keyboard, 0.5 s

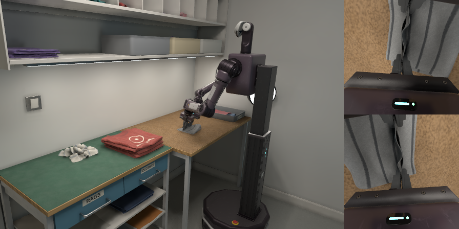R 182 687 2106, -25 96 8, -81 -26 53, 3. L 125 687 2015, -18 97 19, 83 25 -50, 3. Base. Camera 1517, 1 28 96, 100 -3 0

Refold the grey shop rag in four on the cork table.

R> a3 f5 w2 l1 x2 L> a2 f5 w2 x3
